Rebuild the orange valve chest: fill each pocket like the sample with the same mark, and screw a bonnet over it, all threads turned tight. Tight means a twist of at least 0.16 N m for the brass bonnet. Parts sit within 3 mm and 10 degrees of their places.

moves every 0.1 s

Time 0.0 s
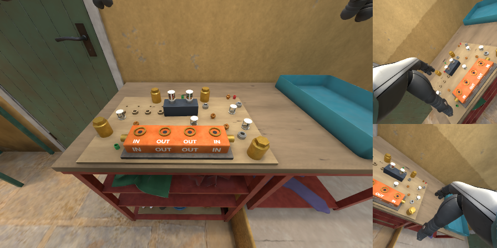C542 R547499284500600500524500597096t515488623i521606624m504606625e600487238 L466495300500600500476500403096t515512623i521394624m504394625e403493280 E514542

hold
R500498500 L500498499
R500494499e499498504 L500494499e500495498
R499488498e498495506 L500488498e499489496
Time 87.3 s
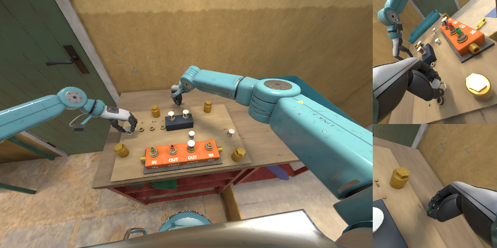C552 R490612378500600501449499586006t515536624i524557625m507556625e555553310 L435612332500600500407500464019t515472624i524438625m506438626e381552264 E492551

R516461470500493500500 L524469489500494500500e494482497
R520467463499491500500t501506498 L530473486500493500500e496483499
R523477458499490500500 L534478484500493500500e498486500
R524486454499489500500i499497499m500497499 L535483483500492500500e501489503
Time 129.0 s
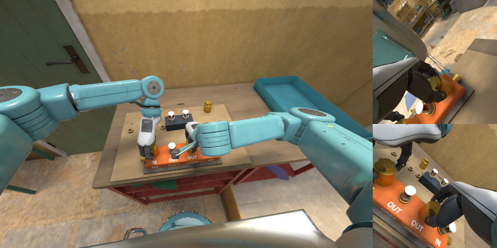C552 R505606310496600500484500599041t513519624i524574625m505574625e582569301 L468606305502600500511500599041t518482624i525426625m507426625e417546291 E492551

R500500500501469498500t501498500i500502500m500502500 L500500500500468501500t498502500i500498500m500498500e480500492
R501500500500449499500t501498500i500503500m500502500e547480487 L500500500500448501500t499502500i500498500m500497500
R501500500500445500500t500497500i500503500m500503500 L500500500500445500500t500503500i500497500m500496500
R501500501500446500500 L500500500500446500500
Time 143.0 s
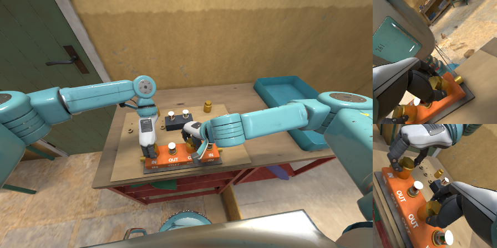C552 R506607310498600499446499584038t510519624i525572625m506572625e593556302 L468607305501600500483500599037t520480624i525427626m505428625e412548289 E492551

Rt500499500i500502500m500503500 Lt500501500i500498500m500498500
Rt501499500i500502500m500503500 Lt499501500i500498500m500498500
Rt501498500i500503500m500503500 Lt499502500i500498500m500498500
R500500500t503493500i500507500m500507500 Lt497507500i500493500m500493500
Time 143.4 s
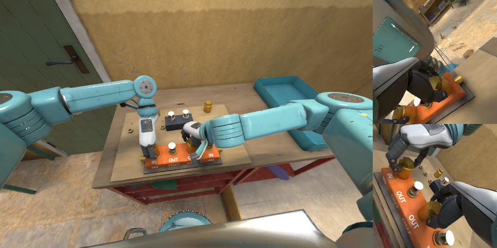C552 R505607310498600499447499585043t509517624i525574625m506575625e592557302 L468607305501600500485500599042t520482625i525424626m505425625e412547289 E492551

Rt506493500m500505500 Lt496507500i499495500m501494500
Rt505497500i499504500 Lt496504500i499497500
Lt497500500m501499500
R500498500t501502500 L500500500500490500500
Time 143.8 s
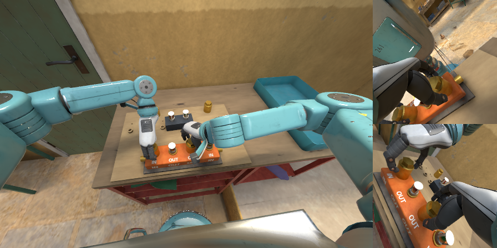C552 R505607310498600499447499585054t514512624i524580625m506580625e592557302 L468607305501600500485500599053t516488625i524420626m506420625e412547289 E492551

R500494500 L500500500500469500500
R500488500 L499500500500451500500e462501480
R499481500 L499500500499444499500
R501478504500499500500t500499500i500501500m500501500 L500499500499443499500e457497471
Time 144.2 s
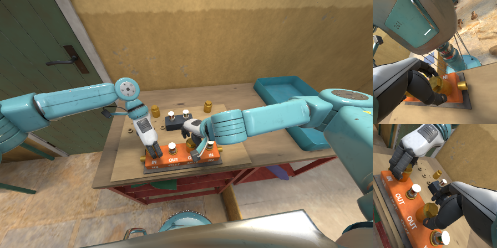C552 R505602310498600499447499585053t515513624i524580625m506580625e592554303 L468607305500600501432500573052t515487625i524420626m506420625e400548282 E492551

R505482513500497499500 L500500500500444499500
R508488521500496499500 L500500500500446499500
R509494524500495499500 L500499500500451499500e474489475
R509498525501495499500 L500499500500455499500
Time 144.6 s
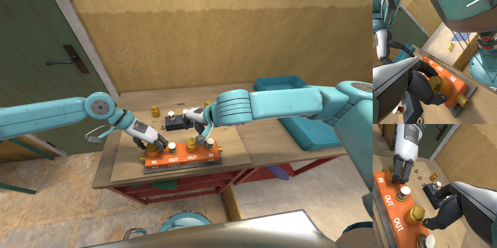C552 R508596317499600499443500582054t515512624i524581625m506581625e597549302 L468607305500600501400500504052t515487625i524420626m506420625e386545271 E492551

R509500524501495499500 L500500499499458499500
R509501523500496500500 L501500498499460499500e490506487
R509501523500496500500 L501499499499463499500e494521489
R510501526501495500500 L500493501500475499500
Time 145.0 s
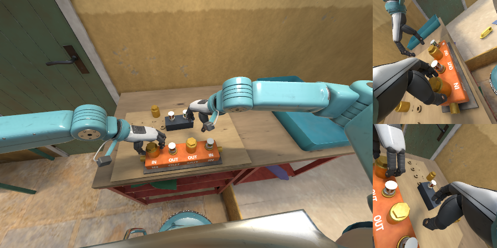C552 R512596327500600500437500578054t515512624i524581625m506581625e601548300 L468607304501600500414500449052t515487625i524420626m506420625e381547265 E492551

R511500529501494500500 L500487502
R512501532500493500500 L499479505500497500500
R512502532500493500500t501501500 L499474510500497500500
R512502532500494500500i500499500m500499500 L496481526500494500500
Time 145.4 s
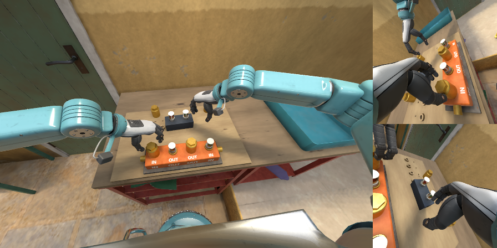C552 R517597340500600500430500572054t515512624i524581625m506581625e603547298 L468598307501600500420501440052t515487625i524420626m506420625e381545265 E492551

R512503532501494500500 L494492542500491501500
R511504532501493500500 L492499551500489501500
R511505532500493500500 L492501553500488500500
R512505532500494500500 L492502552500487500500
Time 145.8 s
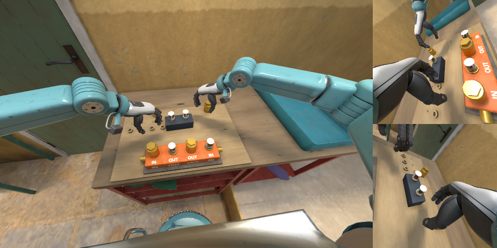C552 R522598354500600500424500565053t515513624i524580625m506580625e601547299 L465597326501600500430500429052t515487625i524420626m506420625e386544271 E492551

R512506531500494500500 L492504552500487501500e519500518
R512508531501494500500 L492506552501488501500e521500519
R512509531501494500500t500499500i500501500m500501500 L492508552501488500500t500501500i500499500m500499500e523502519
R511512530500494499500 L492512551501488500500
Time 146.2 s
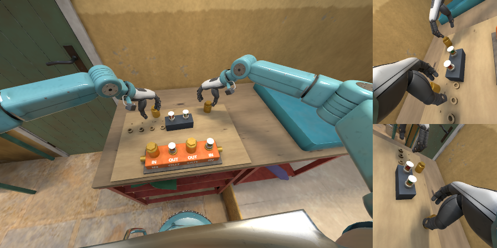C552 R527602367499600500418500558053t515513624i524580625m506580625e596550302 L461599348500600499444499417052t515487625i524419626m506419625e395545279 E492551

R510512529500494499500 L492514550501488500500
R510515526501494500500 L493518544501490500500
R509516522501495500500 L494521537501491500500
R506515514 L496520526501494501500
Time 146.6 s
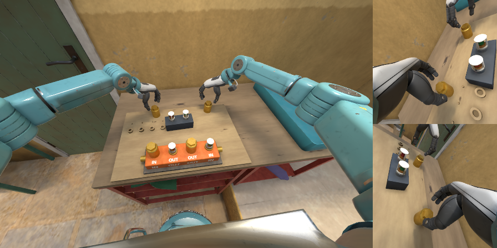C552 R531608378499600500414500551054t515513624i524581625m506581625e586553306 L459606367501600499457500410054t515487625i524419625m506419625e406549286 E492551

R503512507 L498518514501497501500
R501507502 L499511506
hold
R500500500500499500500
